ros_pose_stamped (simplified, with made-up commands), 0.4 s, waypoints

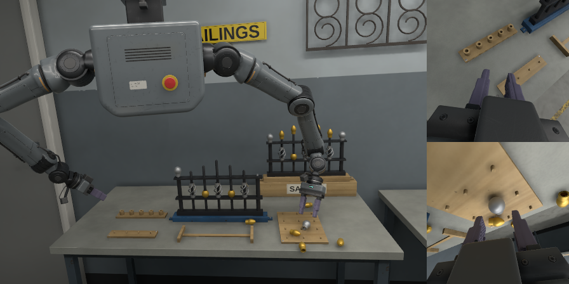R 102 -577 834, -36 35 -86, -70 -71 0, 48. L 277 290 938, 37 -61 -70, -86 -52 0, 29. Base. Camera -1088 -66 1468, 97 -11 -24, -12 -99 -6
right_pose: {position: {x: 0.1017, y: -0.5774, z: 0.8342}, orientation: {x: -0.894, y: 0.365, z: 0.240, w: 0.100}}
right_gripper: {position: 0.0475}
left_pose: {position: {x: 0.2769, y: 0.2896, z: 0.9378}, orientation: {x: 0.802, y: -0.454, z: 0.337, w: 0.192}}
left_gripper: {position: 0.0292}
base: {forward: 0.0000, left: 0.0000, turn_left: 0.000}

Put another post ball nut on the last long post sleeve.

right_pose: {position: {x: 0.0917, y: -0.5678, z: 0.7901}, orientation: {x: -0.892, y: 0.356, z: 0.260, w: 0.103}}
left_pose: {position: {x: 0.2771, y: 0.2894, z: 0.9378}, orientation: {x: 0.802, y: -0.453, z: 0.337, w: 0.192}}
base: {forward: -0.0001, left: 0.0000, turn_left: 0.000}
